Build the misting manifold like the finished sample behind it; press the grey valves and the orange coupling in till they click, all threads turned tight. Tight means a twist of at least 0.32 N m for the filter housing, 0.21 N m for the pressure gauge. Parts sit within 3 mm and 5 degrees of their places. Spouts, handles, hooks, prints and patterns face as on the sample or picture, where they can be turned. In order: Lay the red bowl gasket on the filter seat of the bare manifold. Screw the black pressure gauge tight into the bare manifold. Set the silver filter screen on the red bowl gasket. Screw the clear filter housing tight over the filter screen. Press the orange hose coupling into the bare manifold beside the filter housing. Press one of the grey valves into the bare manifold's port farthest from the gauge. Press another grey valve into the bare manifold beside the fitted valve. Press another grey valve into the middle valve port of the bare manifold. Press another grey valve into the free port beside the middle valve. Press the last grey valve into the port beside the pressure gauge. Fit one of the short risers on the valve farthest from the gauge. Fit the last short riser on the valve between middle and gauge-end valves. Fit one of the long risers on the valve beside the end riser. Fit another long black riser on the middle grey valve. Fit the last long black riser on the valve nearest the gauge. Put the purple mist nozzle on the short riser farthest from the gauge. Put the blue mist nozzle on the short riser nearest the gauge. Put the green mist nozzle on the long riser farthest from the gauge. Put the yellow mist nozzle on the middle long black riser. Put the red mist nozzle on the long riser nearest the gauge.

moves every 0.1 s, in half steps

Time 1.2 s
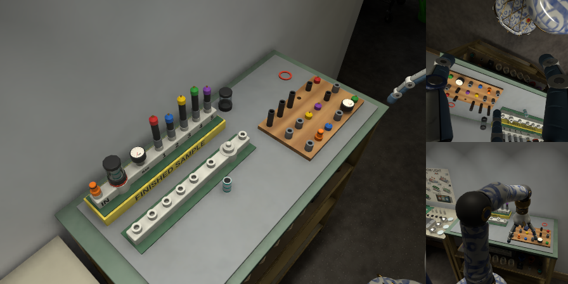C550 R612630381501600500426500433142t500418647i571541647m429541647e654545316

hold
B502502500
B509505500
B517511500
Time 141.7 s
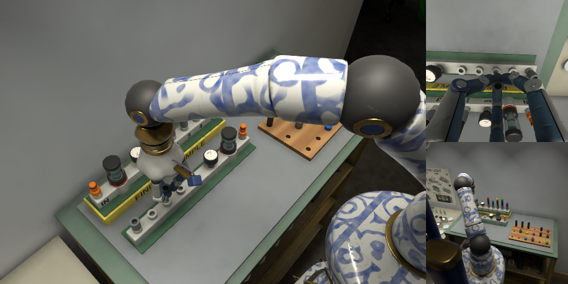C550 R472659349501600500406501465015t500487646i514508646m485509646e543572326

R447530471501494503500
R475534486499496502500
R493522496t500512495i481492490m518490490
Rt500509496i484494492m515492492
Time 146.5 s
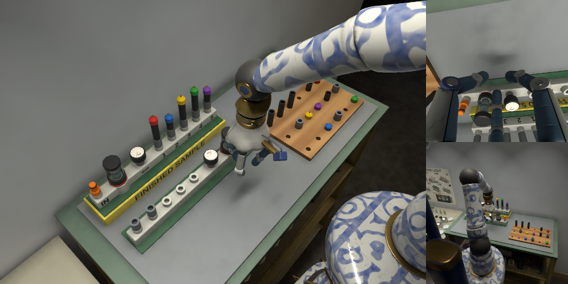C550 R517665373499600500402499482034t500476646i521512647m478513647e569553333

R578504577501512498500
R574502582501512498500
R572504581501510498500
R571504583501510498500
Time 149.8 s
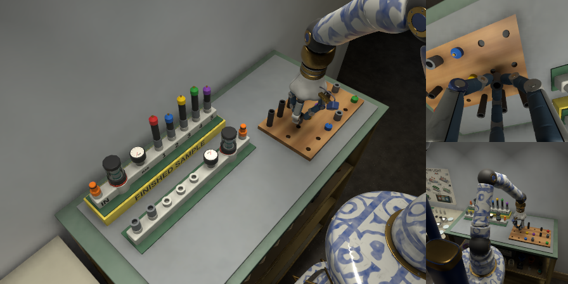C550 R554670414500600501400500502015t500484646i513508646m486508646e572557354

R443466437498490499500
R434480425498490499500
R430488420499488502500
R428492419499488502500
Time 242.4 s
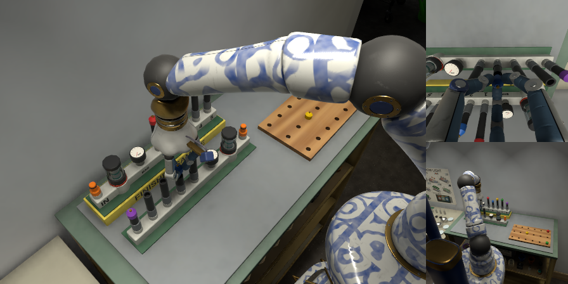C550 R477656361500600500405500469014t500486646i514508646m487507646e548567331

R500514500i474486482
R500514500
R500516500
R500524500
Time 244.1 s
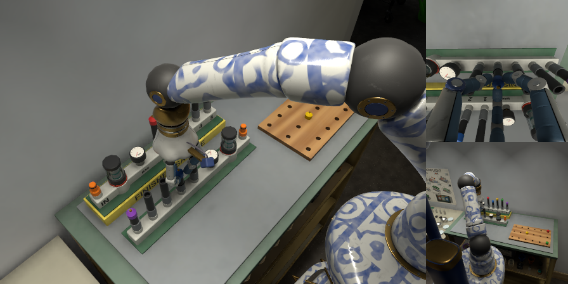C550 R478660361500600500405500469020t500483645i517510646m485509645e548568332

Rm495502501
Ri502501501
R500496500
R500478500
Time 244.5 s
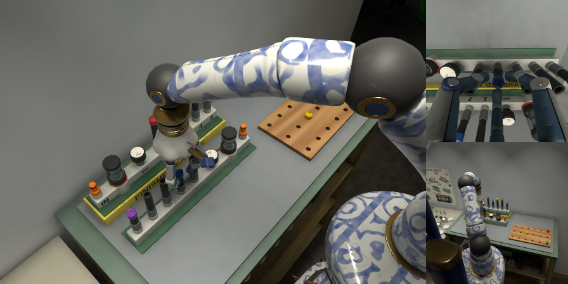C550 R478660361500600500405500469031t500477646i521512647m480512646e548568332

R505460503
R525452516t500499501
R550454534
R571474549m499501500
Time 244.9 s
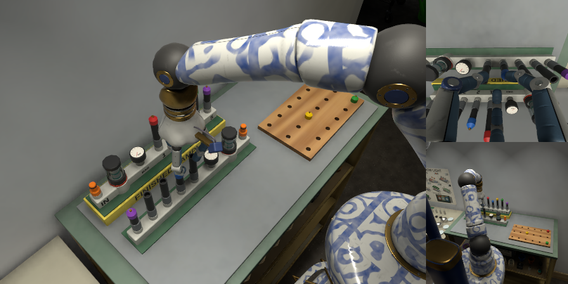C550 R483651364500600500405500469032t500476647i521512647m480512646e554563333

R585498556
R591510559e544472511
R591512559
R587514557
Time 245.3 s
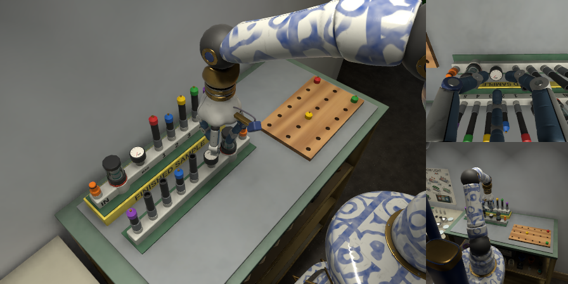C550 R502652377499600500405499469033t500476647i521512647m479512646e564556336

R588514560
R590514561
R589514558
R589516558
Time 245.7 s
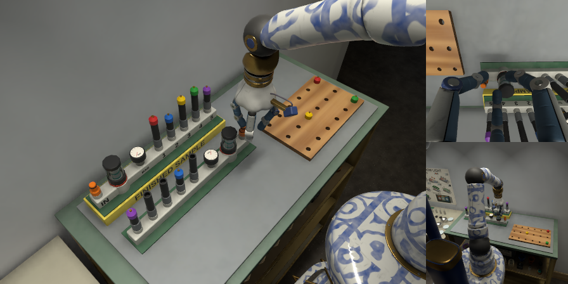C550 R519655388499600500405499469033t500476647i521512647m479512646e572553340

R589516558
R589514558
R589514558
R589514558e512500520
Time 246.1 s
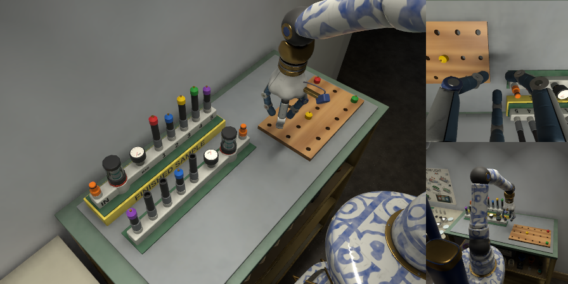C550 R541658403499600499405499469033t500476647i521512647m479512646e577552345

R589514558503500499500
R590514561
R591514559
R589514558
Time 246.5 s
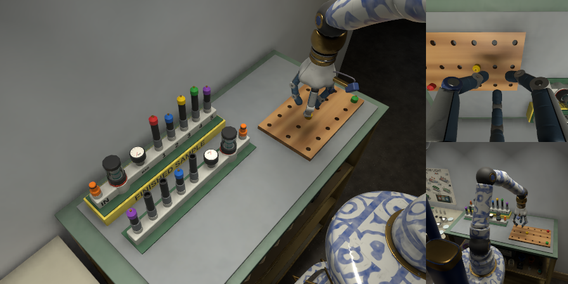C550 R558661414499600500405499469033t500476647i521512647m479512646e580553352

R589514558
R589516558
R589516558501500498500
R589514558e510522549
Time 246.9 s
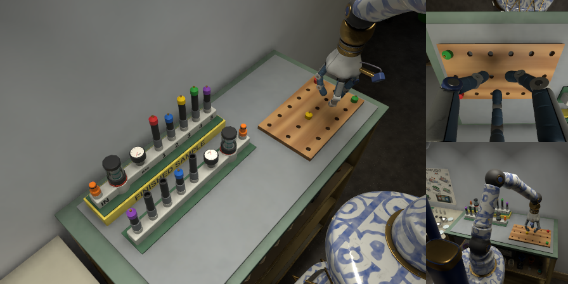C550 R577665427499600500405499469033t500476647i521512647m479512646e583556362

R589516558
R585524556
R580534553
R555548537
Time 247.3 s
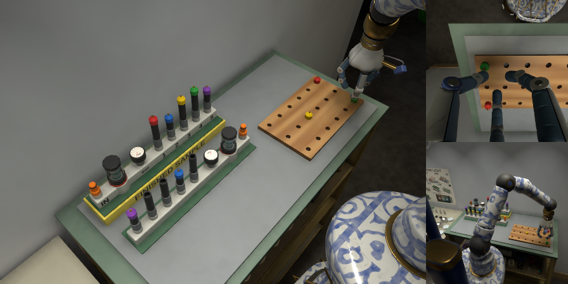C550 R598670441499600499405499469033t500476647i521512647m479512646e587563374

R531556519
R512550507
R504536502
R500520500
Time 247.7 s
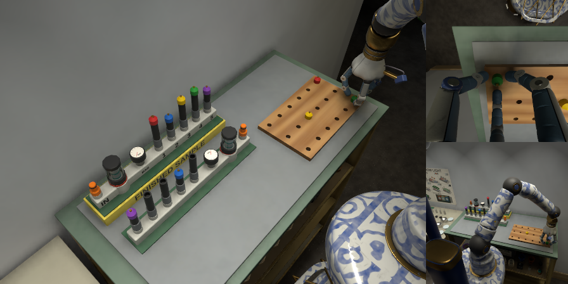C550 R602680444499600499405499469033t500476647i521512647m479512646e588568381

hold
hold
hold
Rt500506500i495497500m504498501
hold
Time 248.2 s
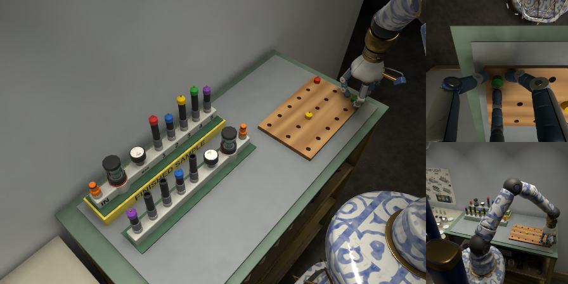C550 R602682444500600500405500469033t500476647i521512647m479512646e588568381

Rt500506500i495497500m504497500
Rt500506499i495497499m505496499
Rt500506500i495497500m505496500
Rt500506500i495497500m505497500
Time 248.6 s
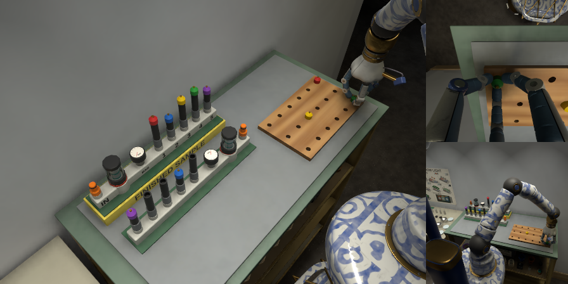C550 R602682444500600500405500469018t500484647i515508647m484509647e588568381

Rt500503499i496498498m504498498
Rt500509495i488493493m512493493
Rt500514491i481489487m519489487
Rt500516491i480489487m520488487
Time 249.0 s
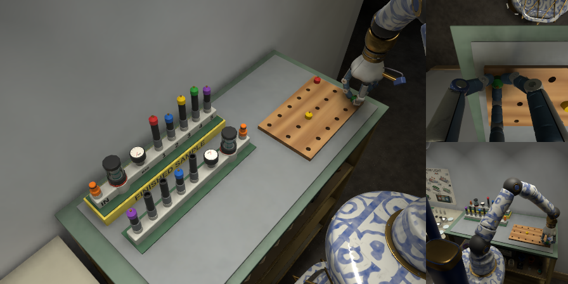C550 R602682444500600500405500469015t500485647i514508647m485508647e588568381

R500490500
R500476500t500514492m519489488
R492460493
R477446483e486472463
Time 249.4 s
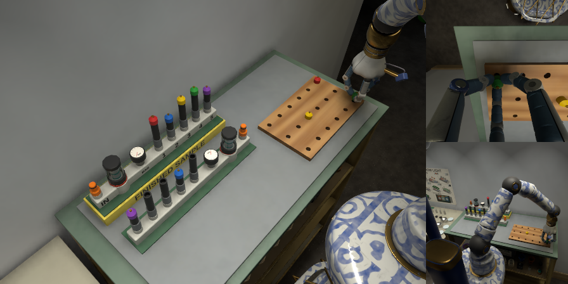C550 R601677443500600500405500469014t500486646i513507646m486508646e588566379

R454448468
R429458451
R416468442
R413476438
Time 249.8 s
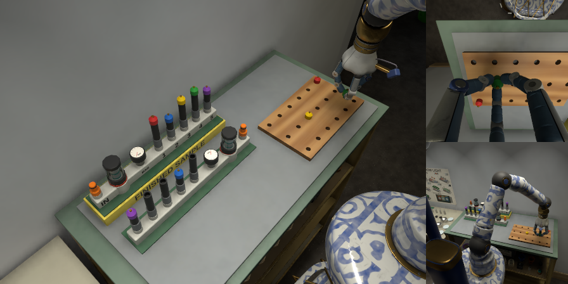C550 R588667434500600501405500469014t500486646i513507646m486508646e584558366

R411480437
R411482437
R411482437
R409480436
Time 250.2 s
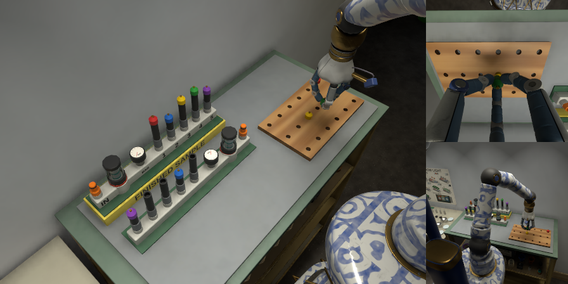C550 R571664422500600501405500469014t500486646i513507646m486508646e582553354

R409480436e488490455
R411482437e488492459
R411482437e490494465
R413480438
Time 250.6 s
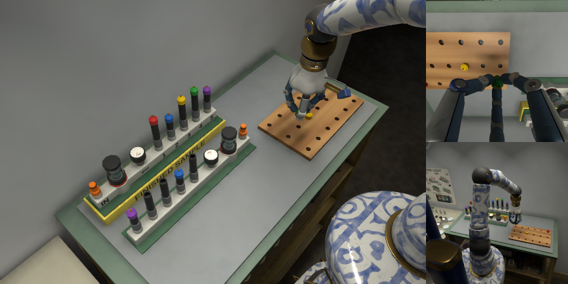C550 R551660407500600501405501469014t500486646i513507646m486508646e579551345

R413480438
R410482439
R410482439
R411480437
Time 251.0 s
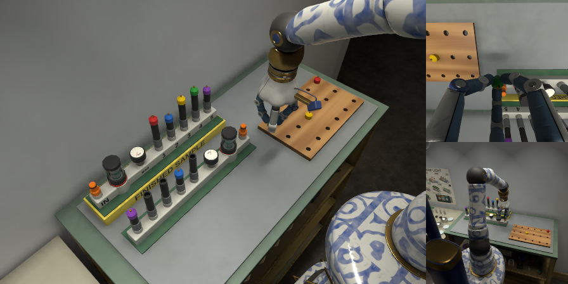C550 R532655394501600501405501469014t500486646i513507646m486508646e576551339

R412480436
R411482437
R411482437497500501500
R413482438
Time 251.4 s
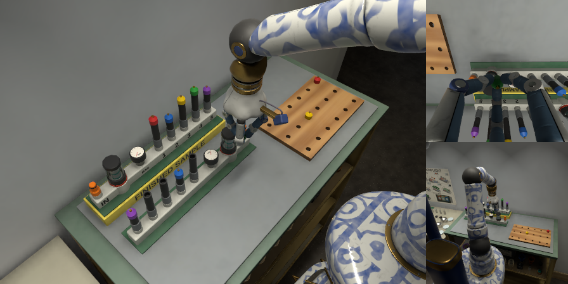C550 R513651380501600501405501469014t500486646i513507646m486508646e570553336

R411480437e460518478
R411482437
R413482438
R413482438
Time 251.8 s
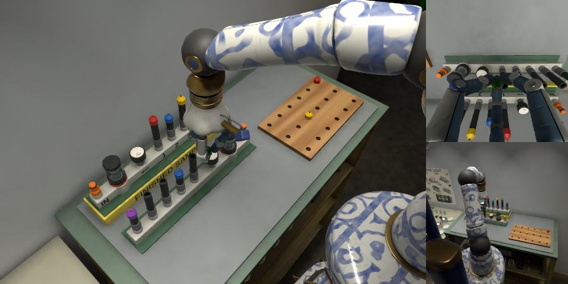C550 R491647365501600500405501469014t500486646i513507646m486508646e560558332

R411482437
R411482437
R415488439
R418500441
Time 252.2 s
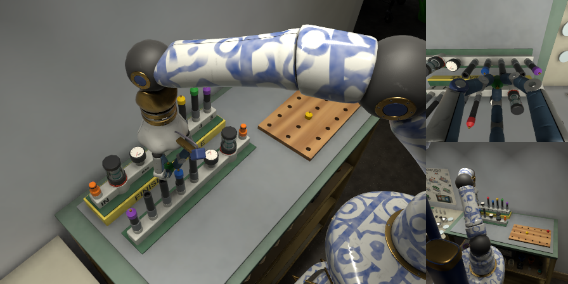C550 R474643353501600500405501469014t500486646i513507646m486508646e549567328

R434516454
R462530474
R483526489
R495512497
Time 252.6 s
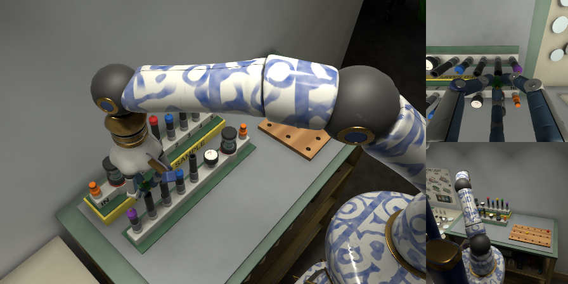C550 R462648344501600500405501469014t500486646i513507646m486508646e541575327

hold
hold
hold
hold
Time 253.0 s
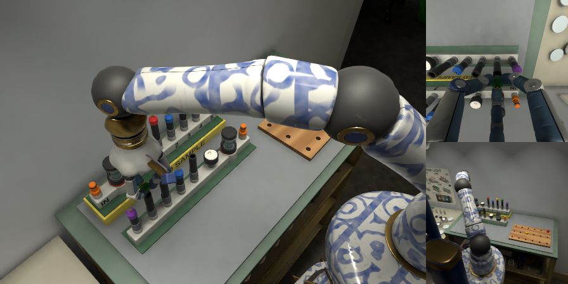C550 R462648344500600500405500469014t500486646i513507646m486508646e541575327

R501502498t500516491i477489485m522487485
R504506497t500518490i475487483m524486483
R503506499i475487482
R500506500m525486483
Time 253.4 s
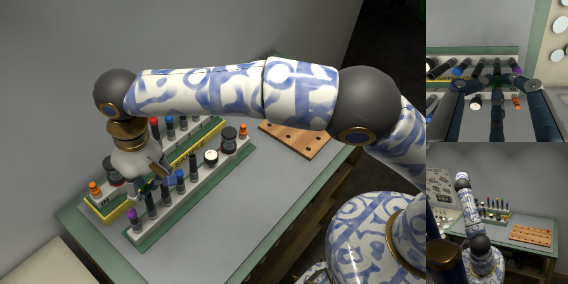C550 R463649344500600500405500469014t500486646i513507646m486508646e541575327

R500508500m525486482
R500510500e499502493
R502512501e499500493
R502516501e500500496
